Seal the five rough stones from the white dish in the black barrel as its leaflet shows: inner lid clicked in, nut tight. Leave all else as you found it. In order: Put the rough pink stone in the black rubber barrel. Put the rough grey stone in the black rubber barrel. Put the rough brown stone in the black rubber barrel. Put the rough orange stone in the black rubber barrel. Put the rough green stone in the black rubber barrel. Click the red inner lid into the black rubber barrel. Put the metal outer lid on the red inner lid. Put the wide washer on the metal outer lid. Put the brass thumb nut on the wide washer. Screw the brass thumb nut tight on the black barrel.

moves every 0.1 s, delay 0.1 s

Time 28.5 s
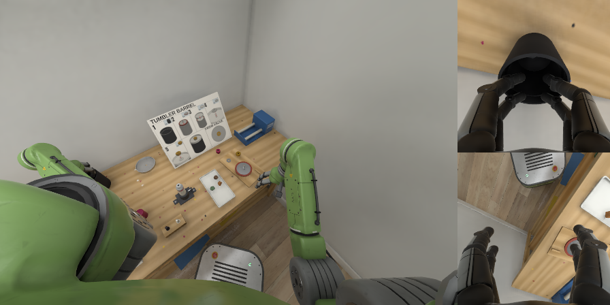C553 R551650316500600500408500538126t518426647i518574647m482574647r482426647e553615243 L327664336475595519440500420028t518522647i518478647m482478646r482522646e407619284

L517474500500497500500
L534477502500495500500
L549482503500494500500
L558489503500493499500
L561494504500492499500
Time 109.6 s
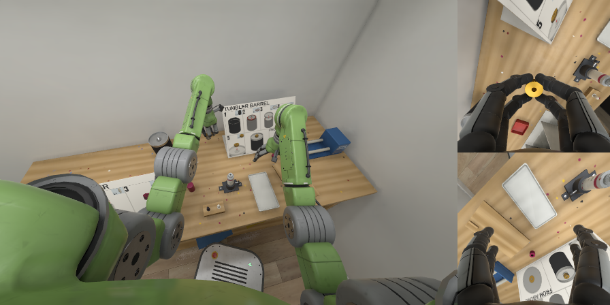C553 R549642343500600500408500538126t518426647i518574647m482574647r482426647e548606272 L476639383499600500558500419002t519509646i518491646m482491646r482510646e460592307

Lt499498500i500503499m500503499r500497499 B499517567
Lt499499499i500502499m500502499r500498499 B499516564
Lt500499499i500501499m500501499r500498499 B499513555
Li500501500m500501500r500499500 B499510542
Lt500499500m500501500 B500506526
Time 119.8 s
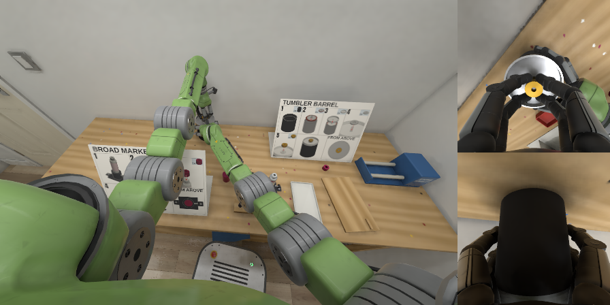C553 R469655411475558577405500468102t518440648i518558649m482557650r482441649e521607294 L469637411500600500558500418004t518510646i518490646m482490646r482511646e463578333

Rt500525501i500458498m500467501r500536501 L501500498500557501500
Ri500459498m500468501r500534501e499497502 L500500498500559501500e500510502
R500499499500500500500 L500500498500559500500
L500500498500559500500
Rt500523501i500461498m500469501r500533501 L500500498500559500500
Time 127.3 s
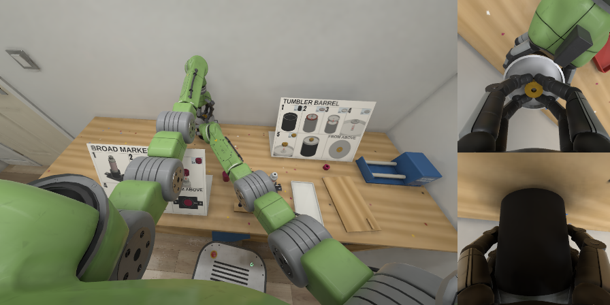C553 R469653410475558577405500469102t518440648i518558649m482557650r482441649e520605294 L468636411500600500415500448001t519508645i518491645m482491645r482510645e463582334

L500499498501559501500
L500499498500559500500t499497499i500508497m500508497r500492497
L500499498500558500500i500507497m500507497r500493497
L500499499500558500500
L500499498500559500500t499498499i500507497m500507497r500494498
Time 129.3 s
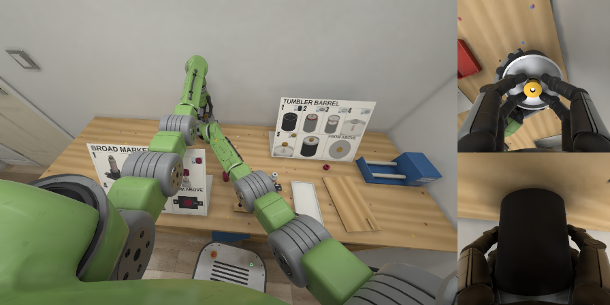C553 R469653410475558577405500469102t518440648i518558649m482557650r482441649e521605294 L468636411500600500539500592021t519518647i518481647m482481647r482518647e463585335

Re500497502 L501499497500443500500e500499501
L501499498500440500500
L500498498500440500500
L500499497500441500500
L500499497500441500500
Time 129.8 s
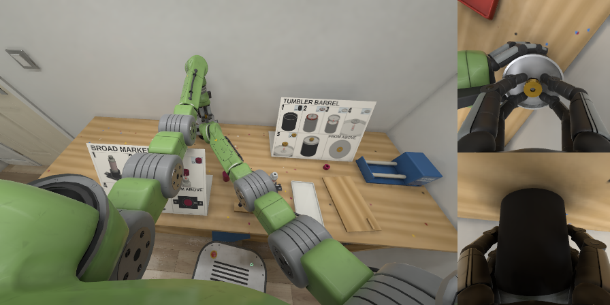C553 R469653410475558577405500469102t518440648i518558649m482557650r482441649e521605294 L468635411500600501439500579020t519518647i518482647m482482647r482518647e463584334

L501499497499441500500
L501498497500441500500
L501499497500441500500
L500500497500440499500
L500498498500440499500
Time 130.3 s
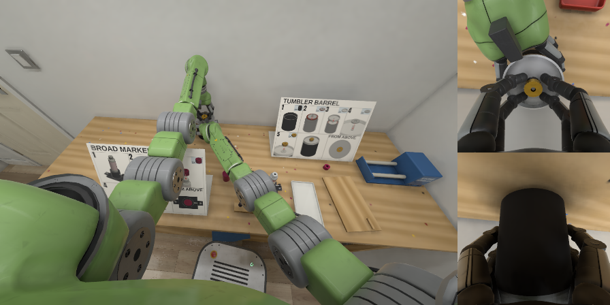C553 R469653410475558577405500469102t518440648i518558649m482557650r482441649e520605294 L468635411500600500402500481020t519518647i518482647m482482647r482518647e463580334

L500499497500441500500
L501498498500441500500
L501499498500441500500
L501498498500441500500
L501499497500441500500
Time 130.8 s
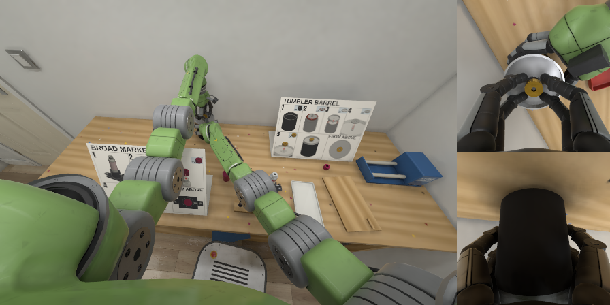C553 R469653410475558577405500469102t518440648i518558649m482557650r482441649e521605294 L468635411500600500473500404020t519518647i518482647m482482647r482518647e463573333

L501499498500440500500
L501499498500440500500
L501498498501441500500
L501499497501441500500
L501499498500441500500
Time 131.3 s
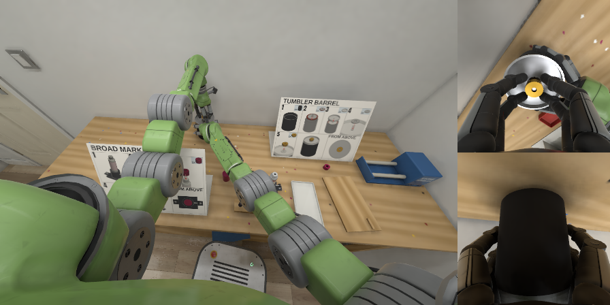C553 R469653410475558577405500469102t518440648i518558649m482557650r482441649e521605294 L469635411500600500575500433020t519518647i518482647m482482647r482518647e463568333

L501498498500441500500
L501499498500441500500t500497500i500503500m500503500r500496500
L501500498500441500500t500495500i500506500m500505500r500494500
L500498498500445500500t500495500m500505500
L500499497500465500500t500496500i500505500m500505500r500495500
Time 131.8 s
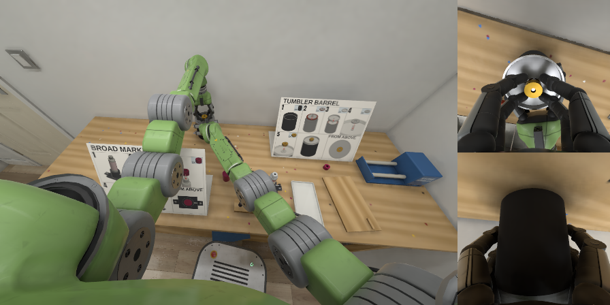C553 R469653410475558577405500469102t518440648i518558649m482557650r482441649e521605294 L469635411500600500593500536013t519514647i518485647m482485647r482515647e463567334

L500500497500487500500t500495498i500507497m500508497r500492497
L501499498t500491496i500514494m500514494r500486494
Lt499500500i500501500m500502500r500499500
Lt500502501
Lt500499500i500504499m500504499r500495498
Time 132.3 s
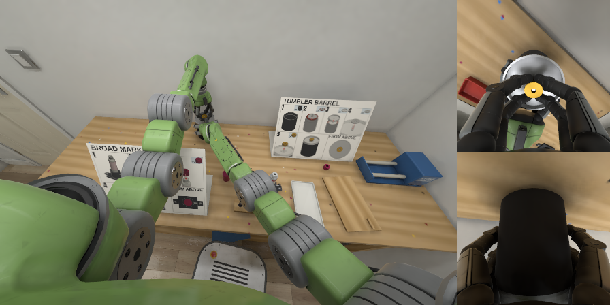C553 R469653410475558577405500469102t518440648i518558649m482557650r482441649e521605294 L469635411500600500584500554003t519509645i518490646m482489646r482511646e463567334

L501499498501504500500t500497499i500506497m500507497r500493497e500507500
L501499498501524500500t500498499i500505498m500505498r500494498
L500499497500547500500i500503499m500503499r500497499
L500499498500558500500t500501500i500502499m500502499
L500499498500560500500i500501499m500501499r500498499
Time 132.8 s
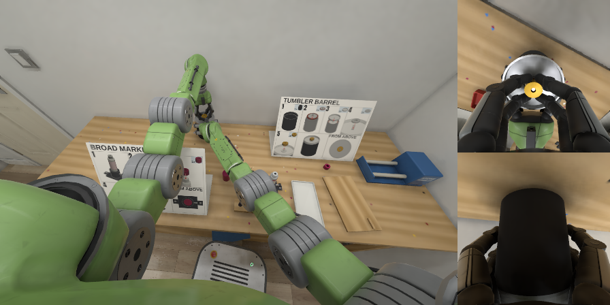C553 R469652410475558577405500469102t518440648i518558649m482557650r482441649e521605294 L469635411500600500599500512003t519509645i518490646m482489646r482510647e463571333

L500499497501560501500
L500499497501560501500t500499500i500503499m500503499r500496498
Ri500459498r500530501 L501499497500560500500t500497499i500505498m500505498r500493497
L500499498500560500500t500496499i500507498m500506498r500492497
L500499498500559500500
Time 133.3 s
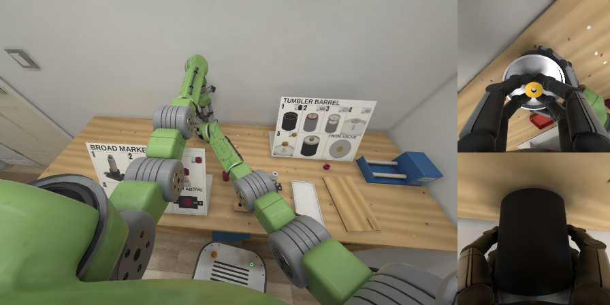C553 R469652410475558577405500469102t518440648i518558649m482557650r482441649e521605294 L469635411500600500554500416003t519509645i518490646m482490646r482510646e463577333

L500499497500559500500t499498499i500505498m500504498r500494497
L500499497500559501500t499499499i500503498m500503499r500495498
L500499497500560501500t499500500i500502499m500501500r500496499
L500499498500560500500i500502499r500497499
Ri500460499m500472501r500529502 L500499498500559500500t500499500i500504499m500503499r500495499
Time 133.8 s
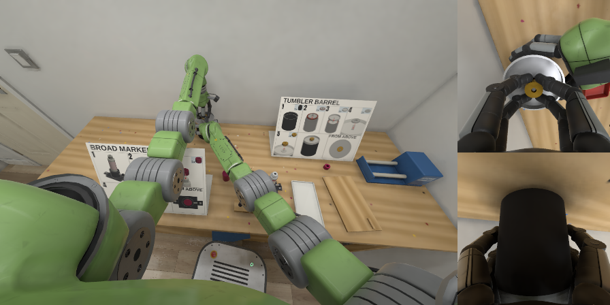C553 R469652410475558577405500469102t518440648i518558649m482557650r482441649e520605294 L468635411500600500449500414003t519509646i518490646m482490646r482510646e463581334

L500499498500559500500r500495498
L500499498500559501500i500503499m500502499r500496499
L500499498501559500500t499500500i500502499r500497499
L500499498500559500500t499501500i500501499m500501499r500498499
L500499498500559500500m500500499r500499499
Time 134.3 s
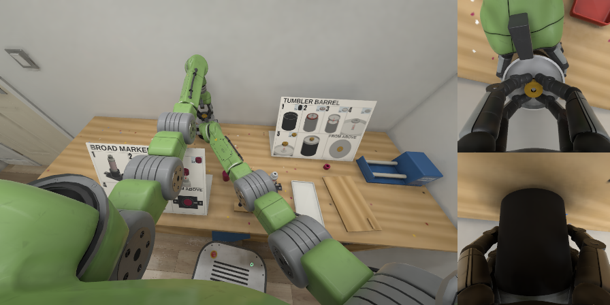C553 R469652410475558577405500469102t518440648i518558649m482557650r482441649e520605294 L468635411500600500400500507003t519509646i518490646m482489646r482510646e463583334

L500499499501560500500i500501500
L501499498501560500500t500499500i500504499m500503499r500497499
L501499498500559501500t500497499i500508497m500507498r500493497
L501499498500559501500t500496498i500509496m500509497r500492497
L501499498501559500500i500508497m500507498
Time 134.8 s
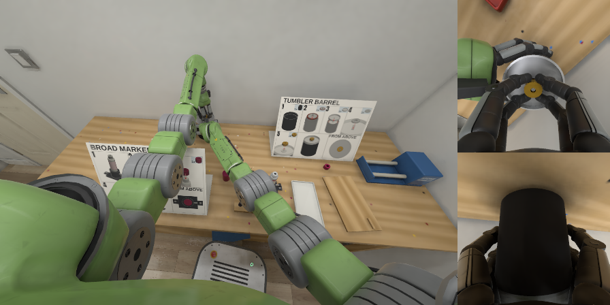C553 R469652410475558577405500469102t518440648i518558649m482557650r482441649e521605294 L468635411500600499461500592003t519509645i518490646m482489646r482509646e463584335

L501499498501559500500t500498499i500506498m500506498r500494498
L500499498500556500500t500499500m500505498r500495498
L500498498500535500500t500501500i500503499m500502499r500498499
L500498498501513500500t500506501i500497500m500496500r500504500
Lt500509501i500492501m500493501r500508501
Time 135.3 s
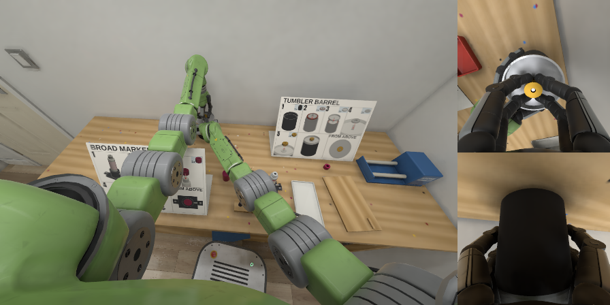C553 R469652410475558577405500469102t518440648i518558649m482557650r482441649e520605294 L468635411500600500545500589004t519509645i518490646m482489646r482510646e463585335

Lt500509501i500492501m500493501r500508501
Lt500505501i500493501m500493501r500507501
Lt500501500i500497500r500503500
Li500499500m500499500
L501499497500496500500i500501500
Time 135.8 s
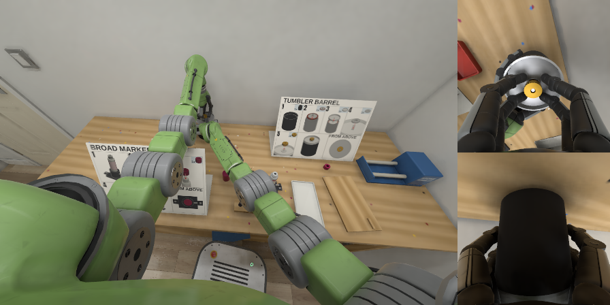C553 R469652410475558577405500469102t518440648i518558649m482557650r482441649e521605294 L468635411500600500546500589021t519518647i518481647m482481647r482518647e463585335

L501499497500475500500
Ri500459498m500471501r500530502 L501499497500453500500
L501499498500443500500
L501498498500441500500
L500498497500440500500
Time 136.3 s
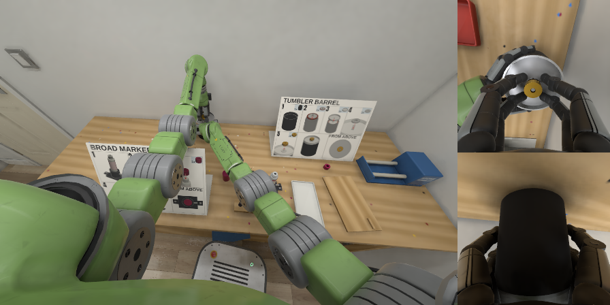C553 R469652410475558577405500469102t518440648i518558649m482557650r482441649e521605294 L468635411500600500479500598020t519518646i518482647m482481647r482518647e463584334

L500499497500440500500
L500499498500441499500
L501499498500441499500
L500499497500441500500
L500499497500441500500
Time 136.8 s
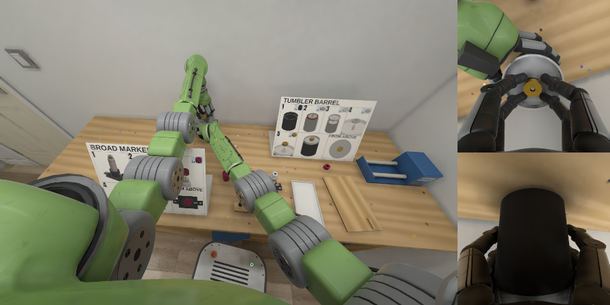C553 R469652410475558577405500469102t518440648i518558649m482557650r482441649e521605294 L468635411500600500403500524020t519518646i518482647m482481647r482518647e463580334

L501498497500441500500
L501499497500441500500
L501499497500440500500
L501499497500441500500
L501498498500441499500
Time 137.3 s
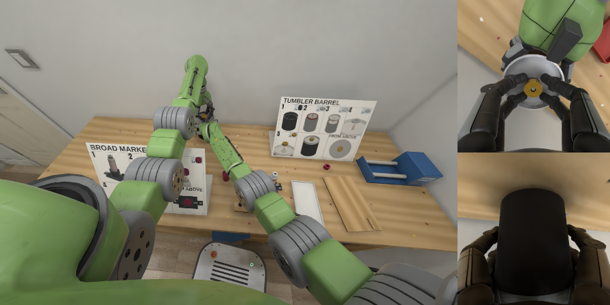C553 R469652410475558577405500469102t518440648i518558649m482557650r482441649e521605294 L468635411500600500435500424020t519518646i518482647m482481647r482518647e463574333

L501498498500441499500
L500498498500441500500
L501499498500441500500
L501499498500441500500
L501499497500441500500
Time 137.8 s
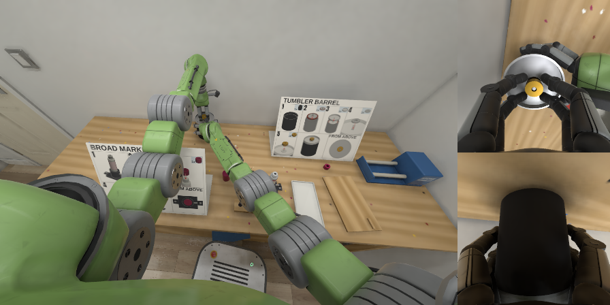C553 R469652410475558577405500469102t518440648i518558649m482557650r482441649e521605294 L469635411500600500539500408020t519518646i518482647m482481647r482518647e463567334

L501499497500441500500
L501499498500440500500
L501499499500440500500
L500499498500440500500t500498500i500504500m500503500r500497500
L500499497500441500500t500496500i500506500m500505500r500495500
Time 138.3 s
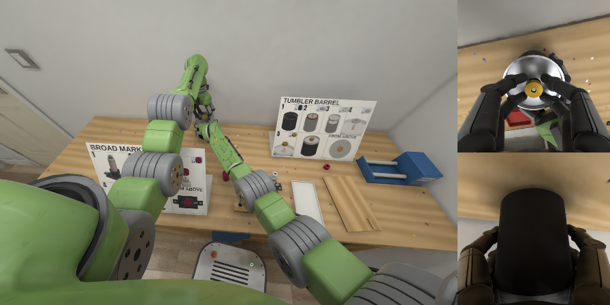C553 R469652410475558577405500469102t518440648i518558649m482557650r482441649e521605294 L469635411501600500600499494020t519518646i518482647m482481647r482518647e463567334

L501499497500445501500t500496500i500506500m500505500
L501499498500465501500t500496500m500505500r500495500
Lt500498499i500505498m500505498r500496498e500527500
Lt500492497i500514494m500513494r500488495
Lt500487494i500521490m500521490r500480491
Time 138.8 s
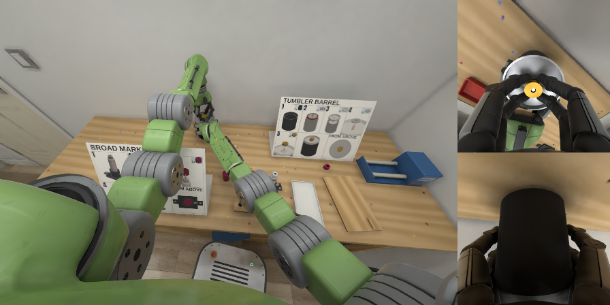C553 R469652410475558577405500469102t518440648i518558649m482557650r482441649e521605294 L469635411500600500584500555007t519512646i518489646m482487647r482512646e463567334

Lt500487494i500520489m500521489r500480490
L501498498t500491496i500518491m500518492r500482492
Lt499493497i500515492m500515493r500484493
L501498498501504500500t499495498i500513494m500513495r500486494e500508501
L501498498501524500500i500512494m500512495r500487494
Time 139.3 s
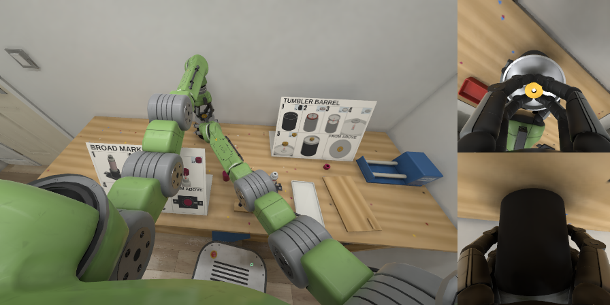C553 R469652410475558577405500469102t518440648i518558649m482557650r482441649e521605294 L468635411500600500585500553000t519507644i518494645m482492645r482509645e463568333

L501498498500547500500t500496498i500511495m500510495r500489495
L500499498500558500500t500497499i500510496m500509496r500490496
L501499498500560500500t500498499i500508496r500491496
L501499498500559500500m500507497
L501499497500559500500t499498499i500507497r500492497
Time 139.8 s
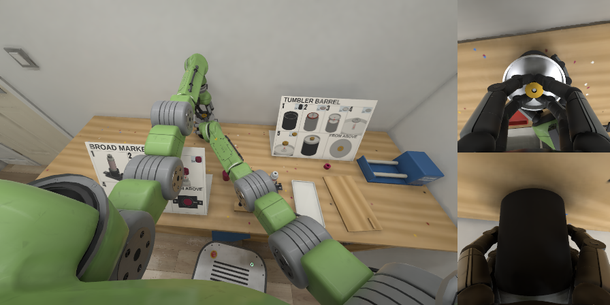C553 R469651410475558577405500469102t518440648i518558649m482557650r482441649e521605294 L468634411500600500591500458000t519508644i518493645m482492645r482510645e463573334

L500499497500560500500m500506498
L500499497500560500500
L500499497500559500500
L499499497500559500500
L499499497500560500500
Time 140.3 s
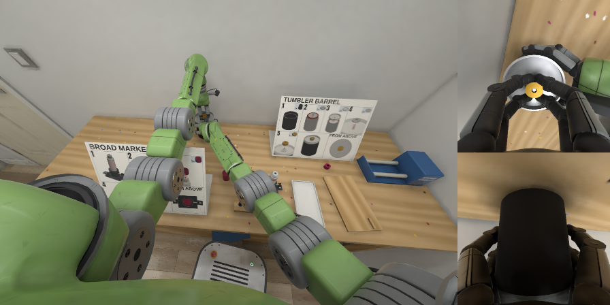C553 R469651410475558577405500469102t518440648i518558649m482557650r482441649e520605294 L468634411500600500502500400000t519508644i518493645m482491645r482510645e463578334

L499499498500559500500
L499499498501559500500
L499499498501559500500
L499499498500559501500t500498499i500507497r500493497
L499499498500560501500
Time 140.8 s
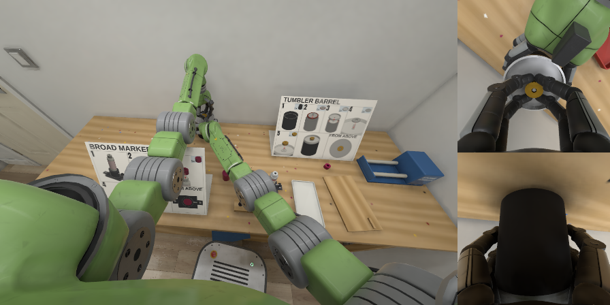C553 R469651410475558577405500469102t518440648i518558649m482557650r482441649e520604294 L469634411500600500412500453000t519508644i518493645m482491645r482510645e463582334

L499499498500560500500
L499499499500559500500
L499499499500559501500
L499499499501559501500
L500499499501559500500
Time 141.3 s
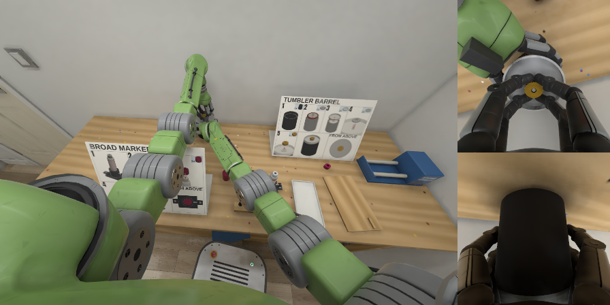C553 R469651411475558577405500469102t518440648i518558649m482557650r482441649e520604294 L468634411500600500419500558000t519508644i518492646m482491645r482510645e463583335

L500499499500559500500r500492497
L500499499500560500500
L500499499501559500500
L501499498501559500500
L501499498501555500500
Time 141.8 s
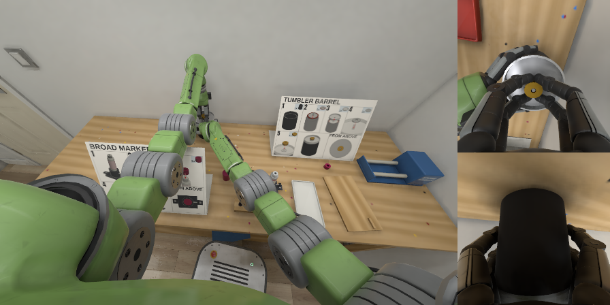C553 R469651411475558577405500469102t518440648i518558649m482557650r482441649e521604294 L468634411500600500516500599000t519508644i518492646m482491645r482509645e463585335

L501498498500535500500t499501500i500504498m500504498r500497498
L501498498500513500500t499507502i500496500m500497500r500503500
Lt499510502i500490501m500492501r500508501
Lt500509502i500490501m500491501r500508501
L500498498i500491501m500492501r500507501
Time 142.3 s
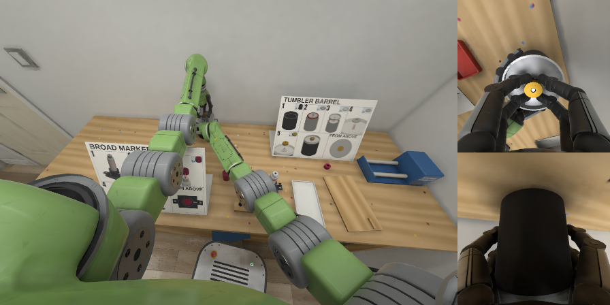C553 R469651410475558577405500469102t518440648i518558649m482557650r482441649e521605294 L469634411501600500545500589016t518517646i518485646m482485646r482516646e463584335

L500499498500496501500i500496501m500496501r500503501
L500499497500475501500i500499500m500499500
L501499497500453500500m500501500
L501499497500443500500r500499500
L500499497500441500500
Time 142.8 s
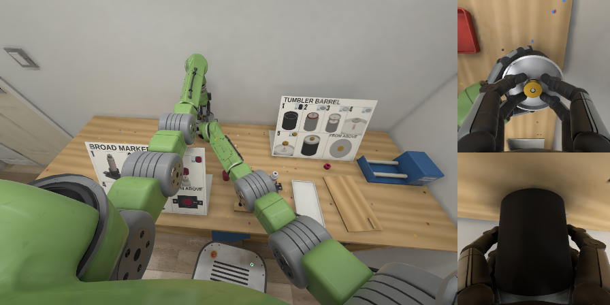C553 R469651410475558577405500469102t518440648i518558649m482557650r482441649e521605294 L468634411500600500489500599021t519518647i518481647m482482647r482519647e463583335

L500499497500441500500
L500498498500440500500
L501499497500440500500
L501499497500441500500
L501499497500441500500
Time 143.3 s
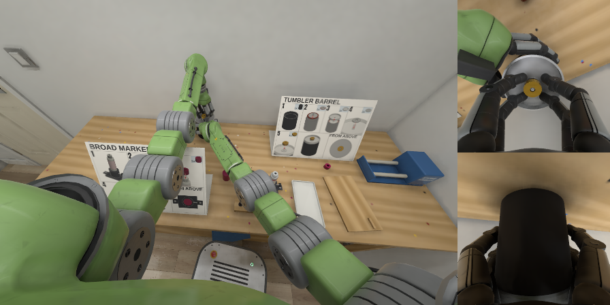C553 R469651410475558577405500469102t518440648i518558649m482557650r482441649e521605294 L468634411500600500406500535021t519518647i518481647m482482647r482518647e463580334

L500498497500441500500
L501499497500440500500
L501499497500441500500
L501499497500441500500
L500499498500440500500
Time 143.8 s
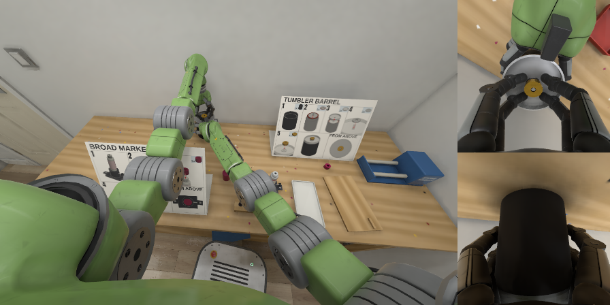C553 R469651410475558577405500469102t518440648i518558649m482557650r482441649e521605294 L468634411500600500427500432021t519518647i518481647m482482647r482518647e463575333

L501498498500441500500
L501498497500441500500
L501498497501441500500
L501499498501441500500
L501499498500441500500
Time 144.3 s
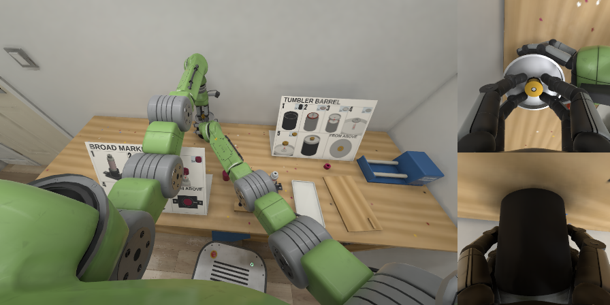C553 R469651410475558577405500469102t518440648i518558649m482557650r482441649e521605294 L468634411500600500529500404021t519518647i518481647m482482647r482518647e463567333

L501499498500441500500
L501498498500441500500
L501499497500441500500
L501499498500441500500
L501499498500440500500t500497500i500503500m500503500r500497500
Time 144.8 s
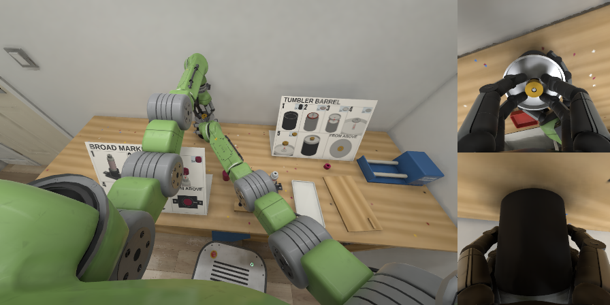C553 R469651410475558577405500469102t518440648i518558649m482557650r482441649e521605294 L469634411500600500598500482021t519518647i518481647m482482647r482518647e463566334

L500499498500440500500t500495500i500505500m500505500r500495500
L500499497501445500500t500495500m500505500r500495500
L501499497501465500500t500495500i500505500m500505500r500495500
Lt500498499i500503499m500504499r500496499
Lt500493497i500511495m500512495r500488495
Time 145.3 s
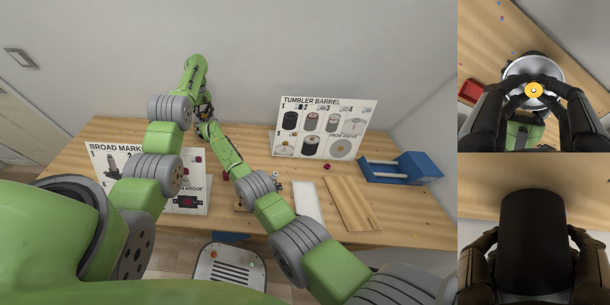C553 R469651410475558577405500469102t518440648i518558649m482557650r482441649e521605294 L469634411500600500584499555008t519512646i518487646m482487647r482512647e463567333

L500499498t500488494i500519491m500520490r500481490
L500499498500500500500t500491495i500514493m500515492r500485492
Lt500496498i500509496m500510495r500489495
Lt500496498i500510496m500511495r500488495
L501497498500504500500t499492496i500515493m500516492r500483492e500504502
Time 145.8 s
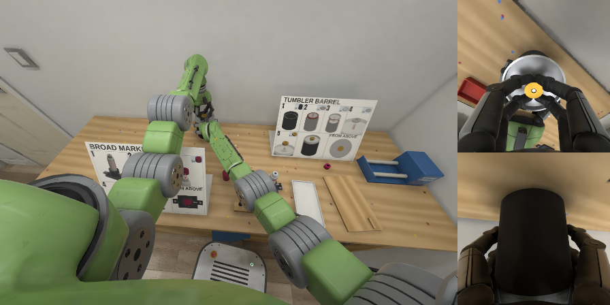C553 R469651410475558577405500469102t518440648i518558649m482557650r482441649e521604294 L468635411500600500584500555000t519508644i518492644m482491645r482509645e463567333

L501498498500525500500i500515492r500483491
L500498498500547500500
L500498498501558501500i500514493r500484492
L500498498501560500500
Ri500458498r500529502 L500498498500560500500m500515493
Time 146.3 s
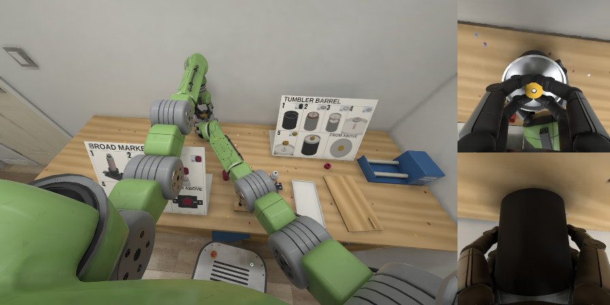C553 R469651410475558577405500469102t518440648i518558649m482557650r482441649e521604294 L468634411500600500598500479000t519507644i518493644m482492644r482508645e463572333

L500498498500560500500
L500498497501560500500
L500498497501560500500
L500498497500560501500
L500498498500559501500
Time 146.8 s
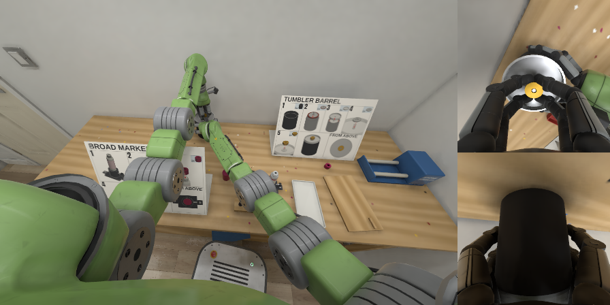C553 R469651410475558577405500469102t518440648i518558649m482557650r482441649e521604293 L468634411500600500524500403000t519507644i518493644m482493644r482508645e463578333

L500498498500559500500t500493497i500513494m500513493r500485492
L499498497500560500500
L499498497500560500500
L499498498500559500500
L499498498500559500500t499494497i500512494m500512494r500486493
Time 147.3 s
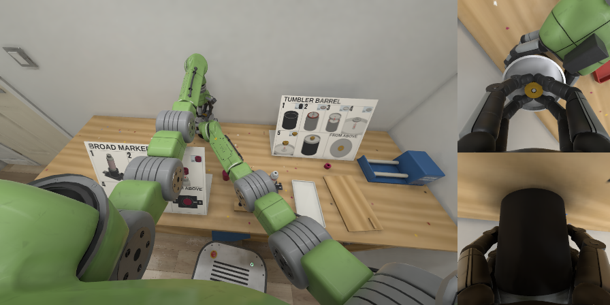C553 R469651410475558577405500469102t518440648i518558649m482557650r482441649e521604294 L468634411500600500424500435000t519507644i518492644m482493644r482508644e463581334

L499498498501559500500
L499498498501559500500i500512494
L499498498500560501500t499495498r500487494
L500497498500560501500t499495498i500514494m500510495r500487494
L500497498501556501500t498497499m500508496r500488495
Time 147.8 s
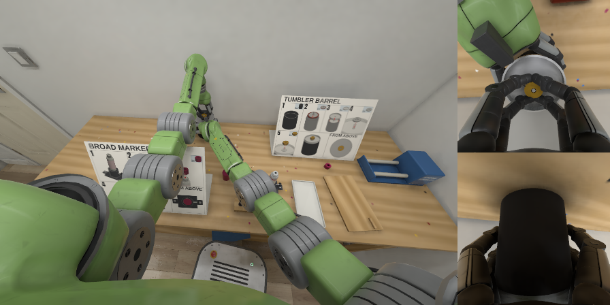C553 R469651410475558577405500469102t518440648i518558649m482557650r482441649e520604294 L468634411500600499408500539000t520502642i518491644m482498642r482506644e463583334

L499497498501535500500t498499500i500513495m500506498r500489496
L499497498500513500500t498503502i500511496m500502500r500490497
L499497498t498506503i500509497m500498501r500492497
Lt497507503i500507498m500496501r500494498
L499498498501503500500t497508504i500504499m500495502r500497499
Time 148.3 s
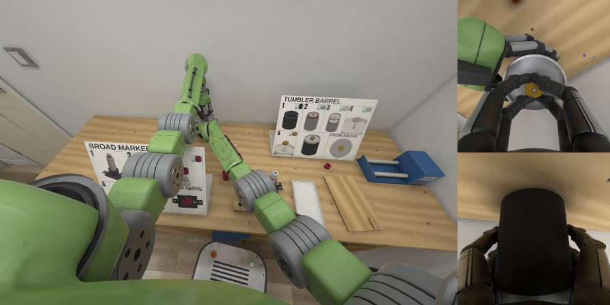C553 R468651410475558577405500469102t518440648i518558649m482557650r482441649e520604294 L468634411500600500424501565000t521500642i518489646m482497643r482509646e463583335

L499498498501520500500i500503499m500495502r500498499
L499498498500534501500t498507503i500503499m500495502r500499499
L500498497500526501500i500504499
L500498497t498506503m500495503r500497500
L500499497500502500500m500494503
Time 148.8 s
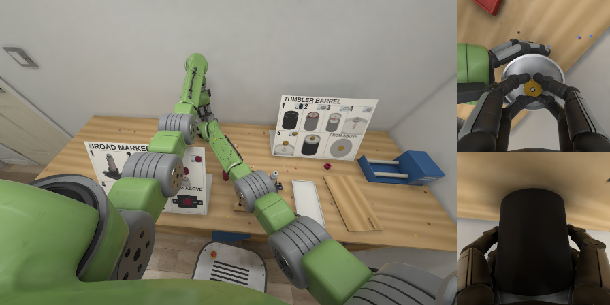C553 R468651410475558577405500469102t518440648i518558649m482557650r482441649e520605293 L468634411500600500451500587005t520507645i518486647m482498643r482509645e463584334

Li500505499m500493503
hold
L500499497500501500500i500504498r500500499
L499499497500506500500t499505501i500501499m500491503r500503500
L499499497500511500500t499511501i500495499m500484503r500510500
